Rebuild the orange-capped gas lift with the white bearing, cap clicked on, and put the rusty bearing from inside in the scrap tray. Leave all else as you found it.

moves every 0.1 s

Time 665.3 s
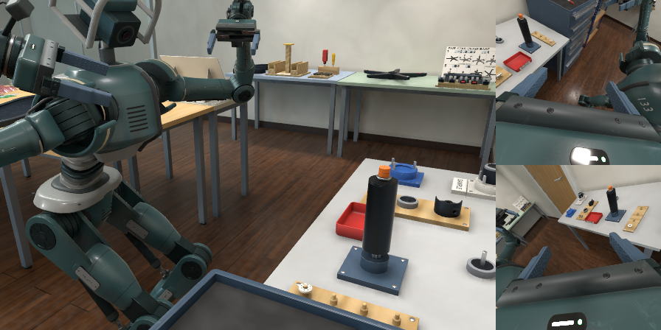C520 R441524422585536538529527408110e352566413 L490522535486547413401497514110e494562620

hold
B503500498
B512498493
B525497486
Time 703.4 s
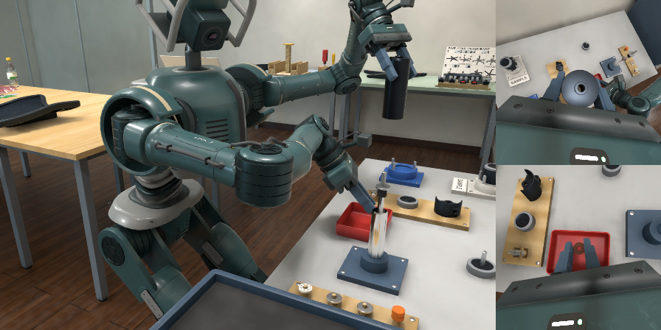C520 R569600455562576484475500403021e505557395 L588534481529576442410500455049e574545565

hold
R500507500e500501500
R500515500e500503500
R500520500e500509501
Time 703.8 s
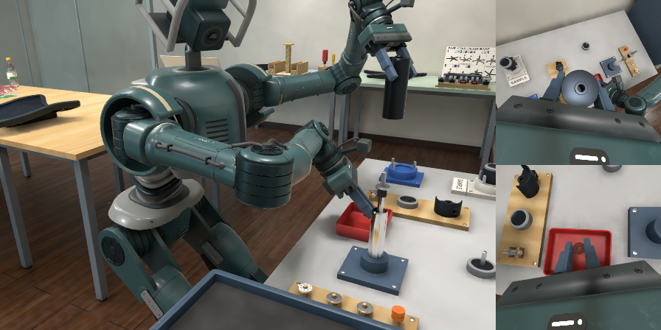C520 R569604455562576483475500403021e505557395 L588534481529576442410500455049e574545565

R499520500e500512502
R499518500e499511500
R500513500e499507499
R500507500
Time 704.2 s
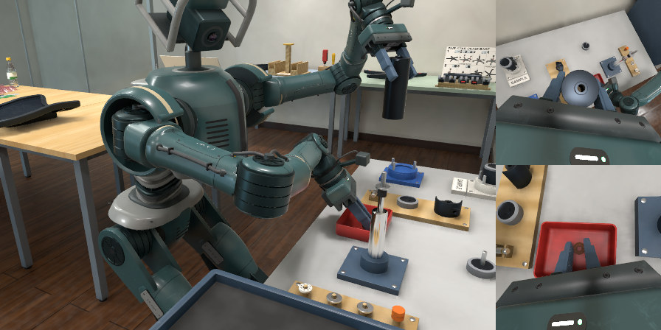C520 R569611455562576484475500403021e505561395 L588534481529576442410500455049e574545565

hold
hold
hold
R500499500500500500515
hold
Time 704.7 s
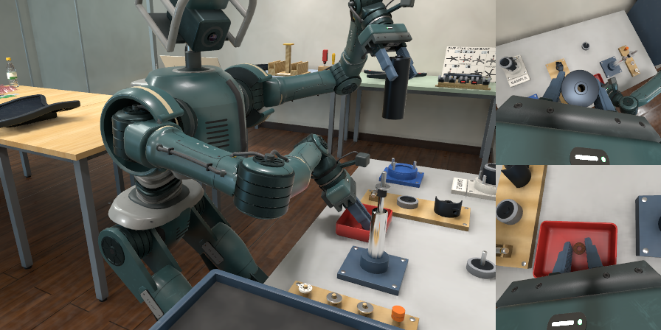C520 R569611455562576484475500403029e505562395 L588533481529576442410500455049e574545565

hold
hold
R500497500
R500492500
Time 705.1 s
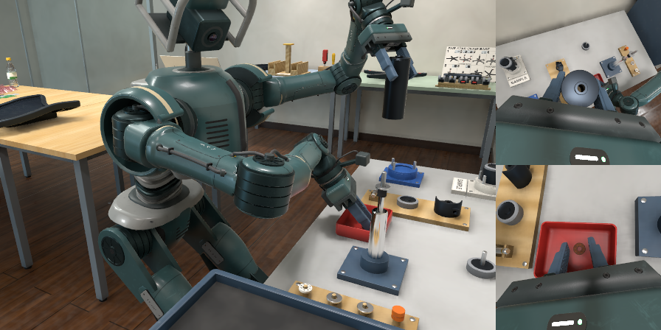C520 R569610455562576484475500403036e505561395 L588534481529576442410500456049e574545565

R500486500
R500480500
R497475495
R490473486
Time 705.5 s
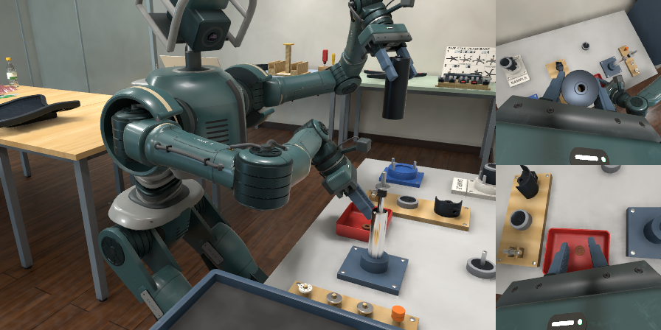C520 R568601454562576484475500403036e505557394 L588534481529576442410500456049e574545565

R483475475
R477480465
R473486460e461489464
R471490458
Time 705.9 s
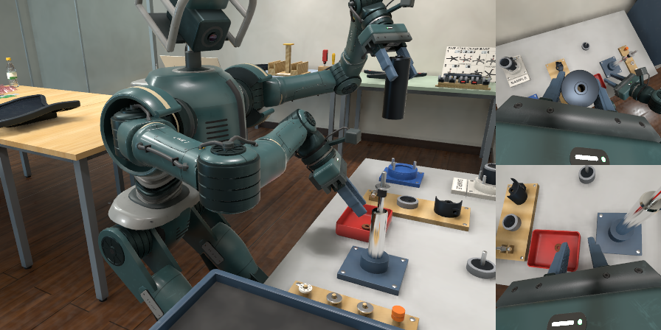C520 R558593439563576484475500403036e492553382 L588533481529576442410500456049e574545565

R471494457
R471496457501500501500
R471498457
R471500457
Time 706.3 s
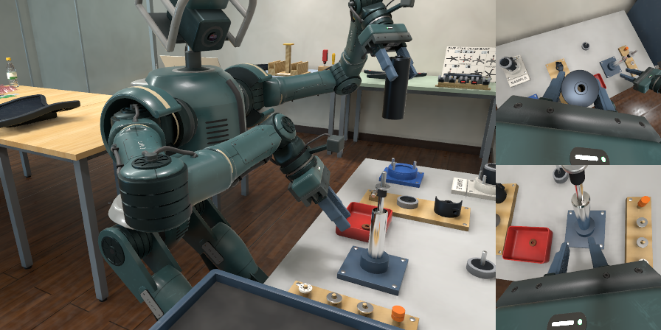C520 R545592421563576484475500403036e469552370 L588534481529576442410500456049e574545565

R471502457e435500484
R470505457e433499490
R471507459
R472511460
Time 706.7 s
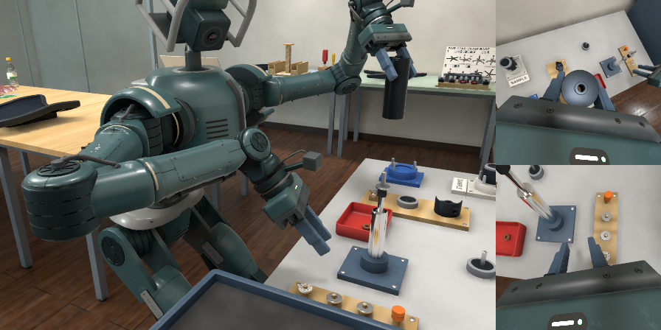C520 R532594403563576484475500403036e441553366 L588533481529576442410500456049e574545565

R477515465
R483518475
R490519486
R496517494
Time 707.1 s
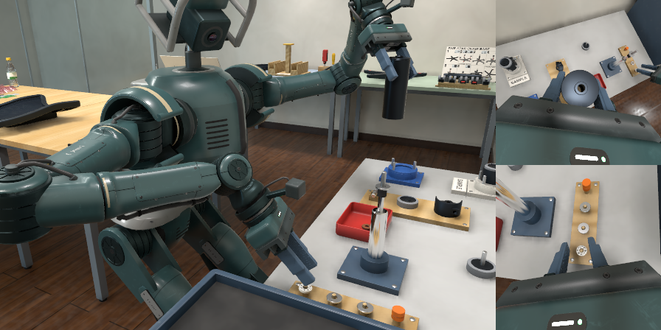C520 R526602394563576484475500403036e425555369 L588534481529576442410500455049e574545565

R499515498
R500512500
R500509501
hold
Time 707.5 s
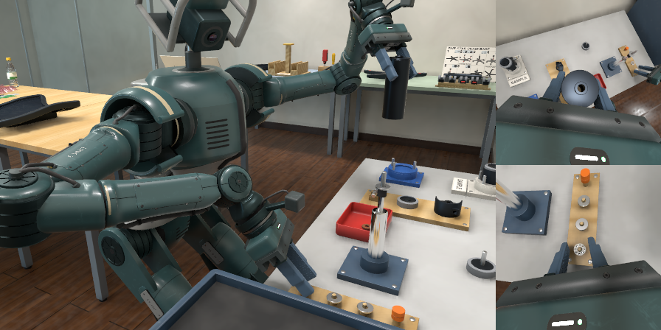C520 R526606394562576483475499403036e425556369 L588534481529576442410500455049e574545565

R500501500
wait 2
R499500500501500500479
hold
R499500499500500500500
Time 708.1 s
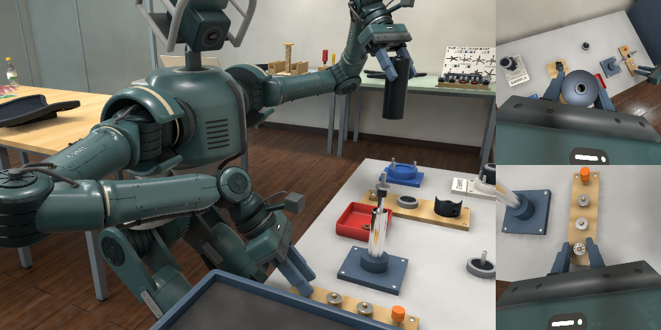C520 R526606394562576484475500403025e425556369 L588533481529576442410500456049e574545565

hold
hold
hold
R499501500500500500494
hold
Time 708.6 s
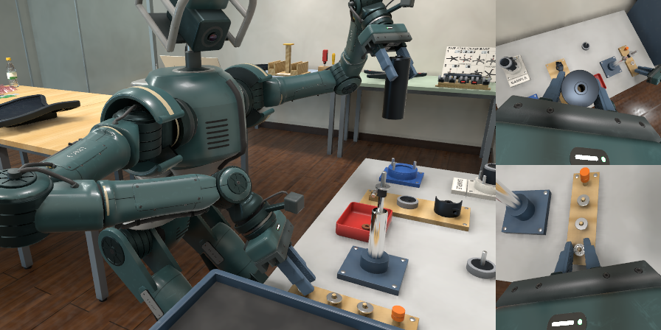C520 R526606394563576484475500403020e424556369 L588534481529576442410500456049e574545565

hold
R499497500
R499493500
R499487500
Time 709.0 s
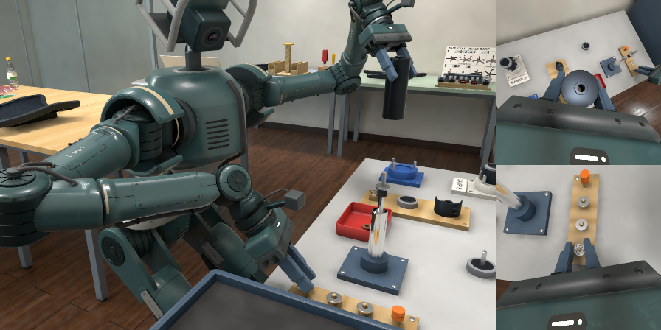C520 R526605394563576484475500403021e424556369 L588534481529576442410500455049e574545565

R500482500
R501470502
R503459505
R506452510
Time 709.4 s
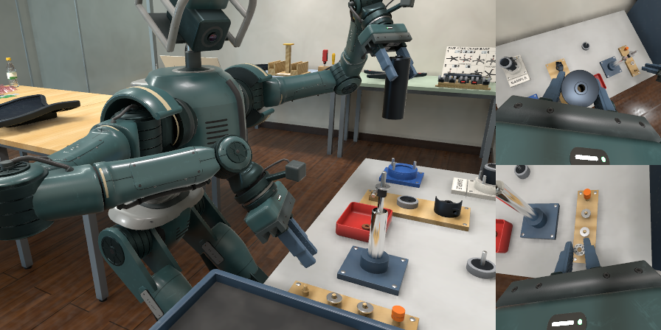C520 R526591395563576484475500403020e425554369 L588533481529576442410500455049e574545565

R510449515e524485495
R514451519e535480496
R518454522
R524457524
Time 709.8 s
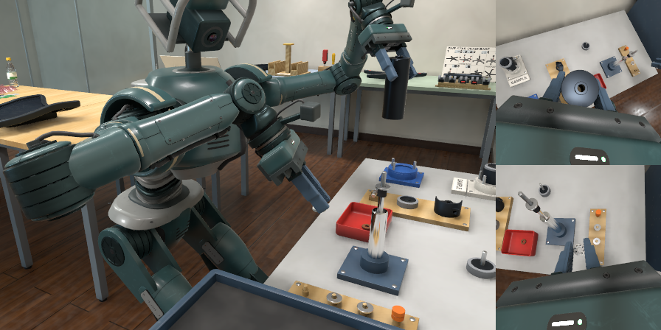C520 R532570404562577484475500403020e438546367 L588534481529576442410500455049e574545565

R529461524499501500500
R535465523
R539469521
R542477516e544481515
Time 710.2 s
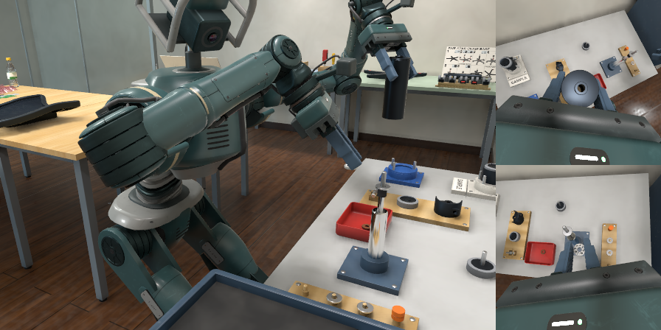C520 R548556413562577484475500403020e461537370 L588534481529576442410500455049e574545565

R541485510e535486514
R534496505
R524505501
R513509500
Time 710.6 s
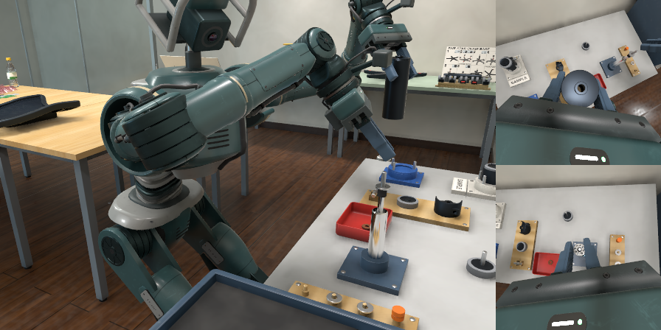C520 R561555415562577484475500403020e473533374 L588534481529576442410500455049e574545565

R504510500
R500509500
R499508499
hold
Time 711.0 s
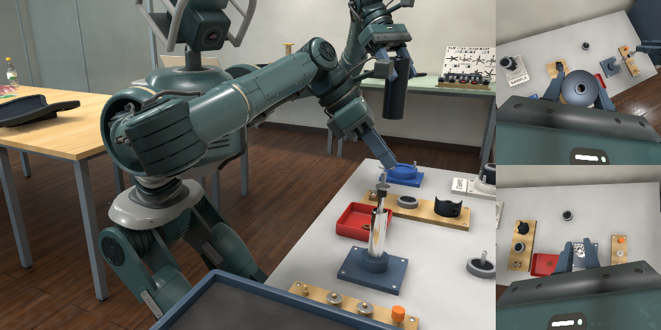C520 R561559415562577484475500403020e473535374 L588534481529576442410500456049e574545565

hold
hold
R500501501
R500502501
R500506501
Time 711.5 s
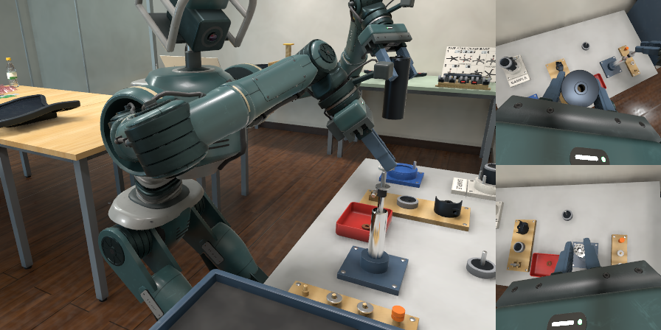C520 R561560415562577484475500403020e474535374 L588534481529576442410500455049e574545565

R499510501
R499513500
R500513500
R500513500
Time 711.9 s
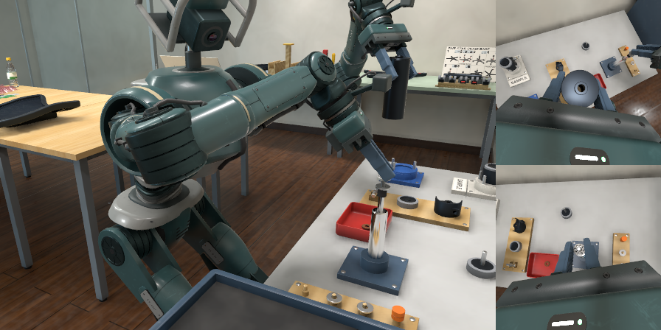C520 R561565415562577484475500403020e473538373 L588534481529576442410500455049e574545565

R499511500
R499506500
R500502500
hold
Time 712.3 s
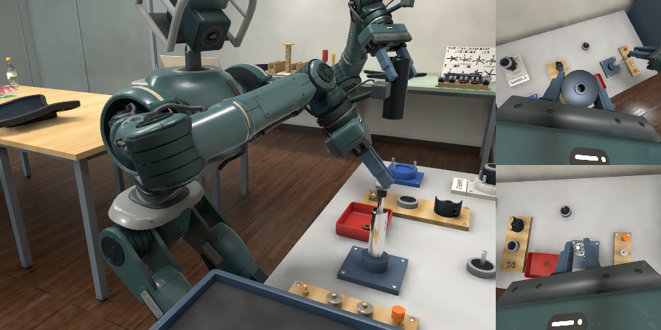C520 R561567415562577484475500403020e473539373 L588533481529576442410500455049e574545565

hold
R500500500500500500518
hold
hold
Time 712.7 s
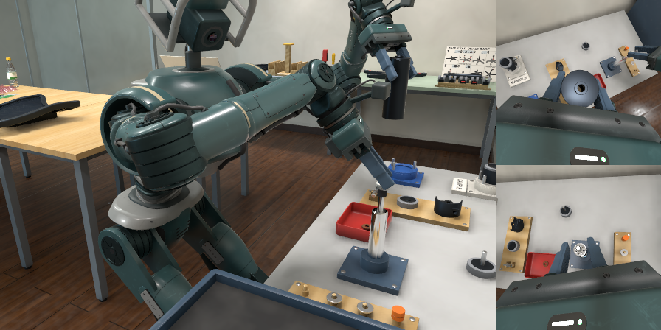C520 R561567415562577484475500403038e473539373 L588534481529576442410500455049e574545565

hold
R499499500
R499495500
R500489500
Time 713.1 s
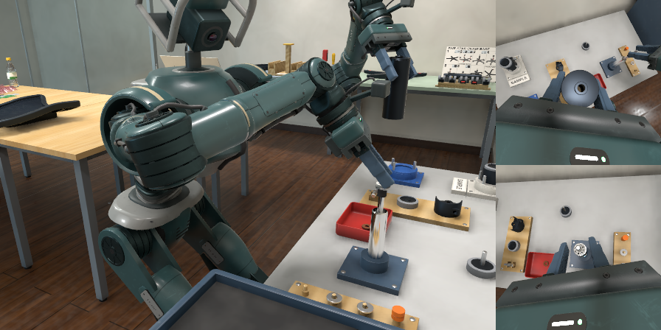C520 R561566415562577484475500403038e473539373 L588534481529576442410500456049e574545565

R501483500
R499479499
R491481498
R481487494
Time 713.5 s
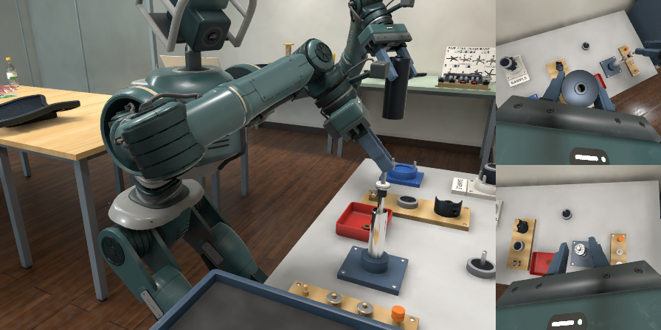C520 R558558414562577484475500403038e473536373 L588534481529576442410500456049e574545565

R471499487e470501489
R464511480
R466522475
R470529472
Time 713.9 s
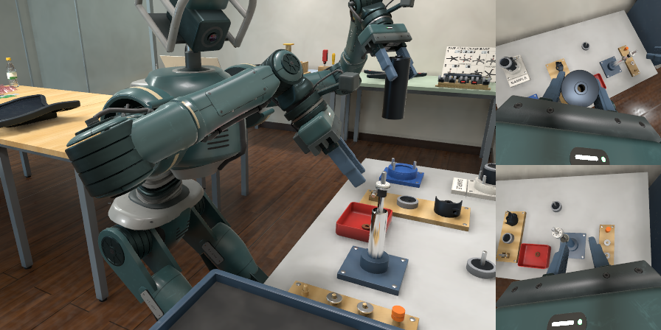C520 R545564406562576483475500403038e457539368 L588533481529576442410500456049e574545565

R476535470
R481539470
R487542472
R491544476501499500500
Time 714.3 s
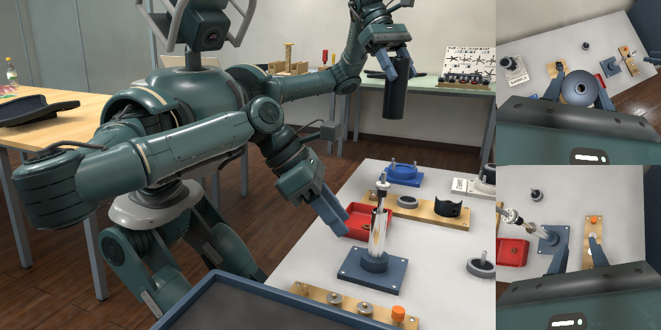C520 R538580394562576483475500403038e440549366 L588533481529576442410500456049e574545565

R494547481
R497547485
R499540491e495508501
R499532495e499504501
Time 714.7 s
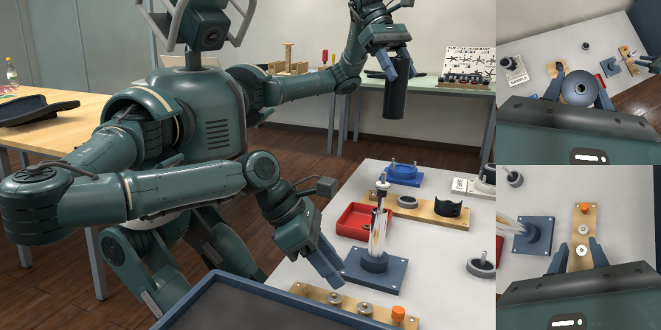C520 R536599388563576484475500403038e433555367 L588533481529576442410500456049e574545565

R499523499
R499517500
R500513500
R500511500
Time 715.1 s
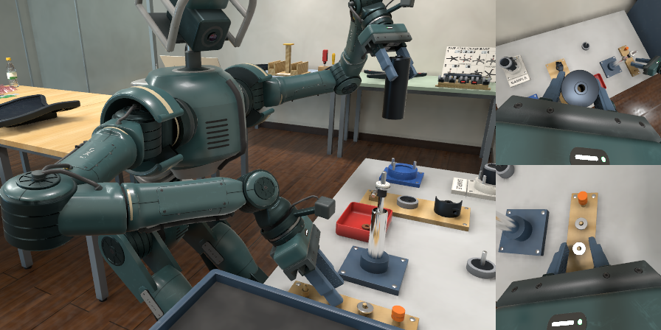C520 R536606388563576484475500403038e433556367 L588534481529576442410500455049e574545565

R500507500
hold
hold
R500500500500500500483
hold
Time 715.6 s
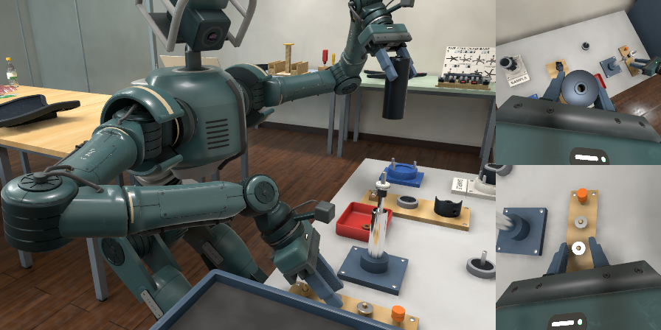C520 R536607388563576484475500403035e433557367 L588534481529576442410500455049e574545565

hold
hold
hold
hold
R500496500
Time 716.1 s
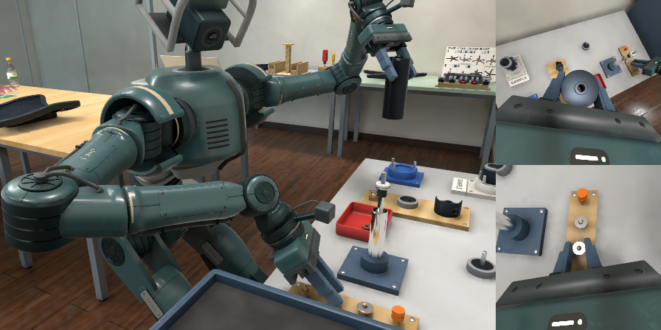C520 R536607388563576484475500403023e433557367 L588534481529576442410500455049e574545565

R500492500
R500487500
R500482501
R500471502
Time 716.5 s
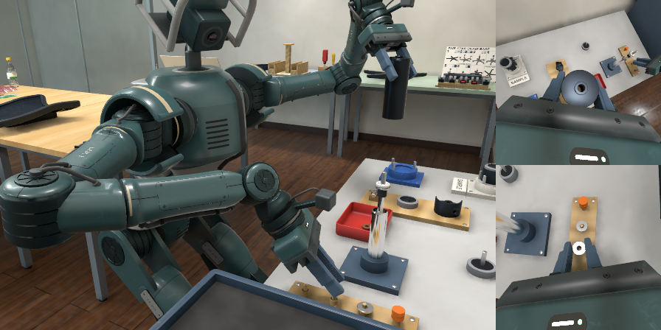C520 R536601388563576484475500403023e433556367 L588534481529576442410500455049e574545565

R500461505
R501454509
R503452514
R506452519e521482499
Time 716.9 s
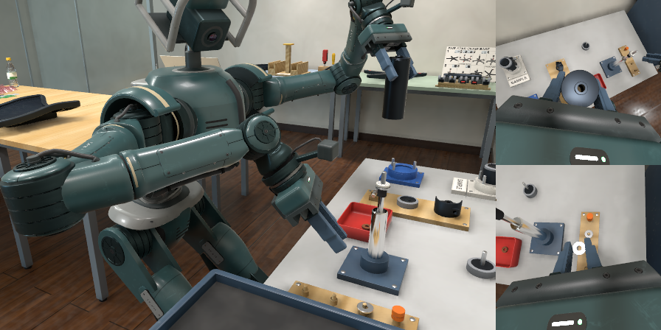C520 R537582393563576484475500403023e435551367 L588534481529576442410500455049e574545565

R508454524
R512457527499501500500
R516461528
R522464529
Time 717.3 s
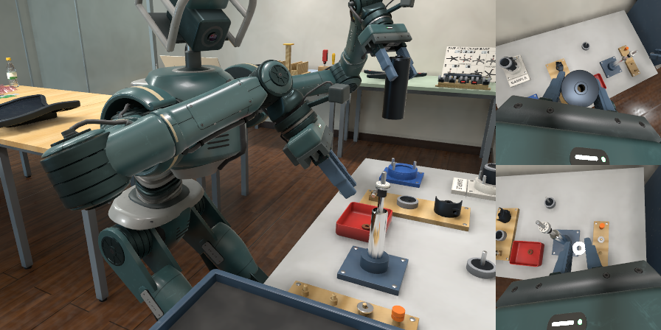C520 R543564404562576483475500403023e450543367 L588534481529576442410500455049e574545565

R527468529e545476512
R532476526e543477515
R534484520e538484515
R529496513
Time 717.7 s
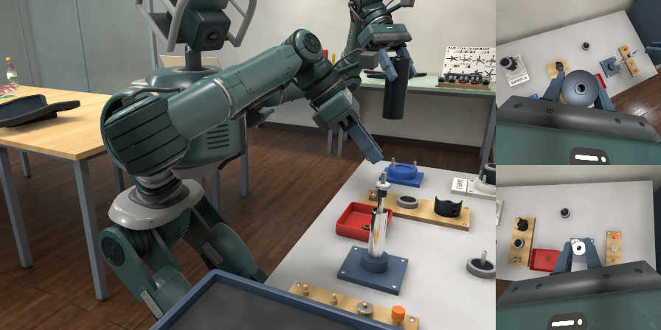C520 R556555414562577484475500403023e468534372 L588533481529576442410500455049e574545565

R522504507
R511509503
R503510500
R500510500
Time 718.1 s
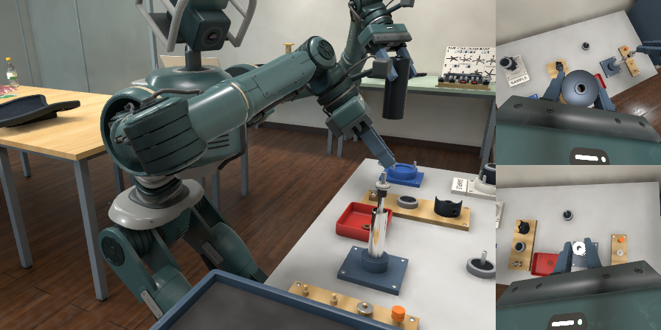C520 R560559415562577484475500403023e473535374 L588533481529576442410500456049e574545565

R499508500
hold
hold
R500500500
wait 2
R500501500
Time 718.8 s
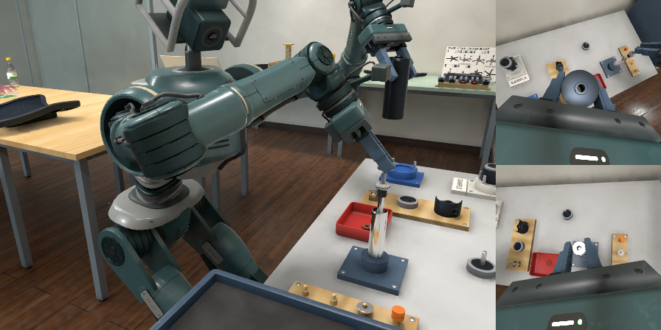C520 R560560415562576484475500403023e473536373 L588534481529576442410500455049e574545565

R500504500
R500508500
R499512500
R499514500
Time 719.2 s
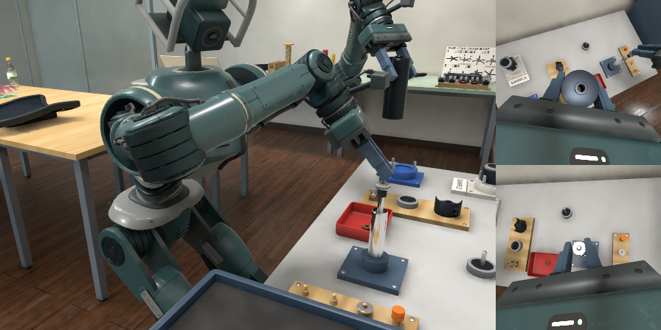C520 R560564415562576484475500403023e473537373 L588534481529576442410500455049e574545565

R500513500
R500508500
hold
hold
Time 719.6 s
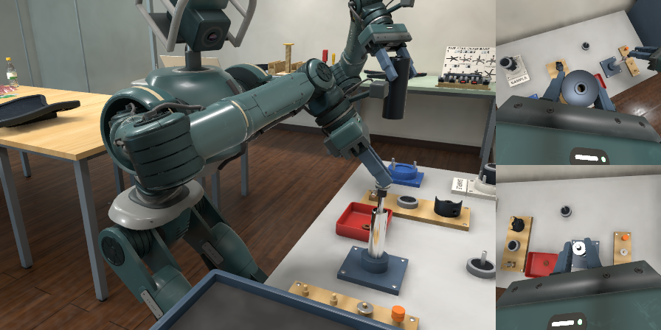C520 R560567415563576484475500403023e473539373 L588533481529576442410500455049e574545565

hold
hold
R500500500500500500515 L497499493
L494498485
R500495500 L491497474
